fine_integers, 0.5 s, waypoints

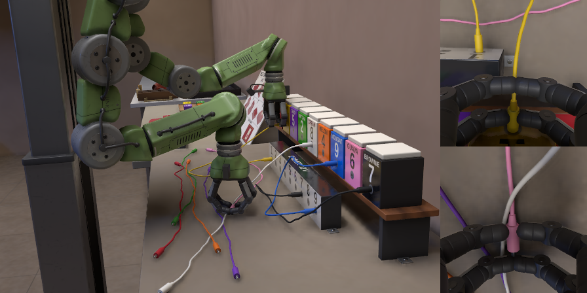R 297 -127 4, 0 0 -100, 94 -35 0, 6, tips 18 -11 130, 18 11 130, -18 5 131, -18 -5 132. L 510 268 123, 0 0 -100, 2 100 0, 0, tips 18 6 129, 18 -4 130, -18 -10 131, -18 11 131. Base. Camera 137 -1213 447, 12 96 -24, 99 -14 -5
29689,-12737,418,25776,17919,-38,588,1794,-1122,12961,1842,1066,13024,-1842,508,13126,-1842,-472,13161,50974,26765,12314,-340,-31368,-3,0,1791,551,12948,1842,-379,12960,-1842,-1041,13050,-1842,1059,13052,0,0,0

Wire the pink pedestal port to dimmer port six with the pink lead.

31642,-15977,1274,24008,20248,-41,0,1809,-253,12443,1842,-321,12180,-1842,-1313,11964,-1842,1408,11907,51217,26763,12433,-330,-31396,-2,1169,1836,1784,13094,1842,-1717,13002,-1842,-1736,12999,-1842,1765,13004,-20,3,5
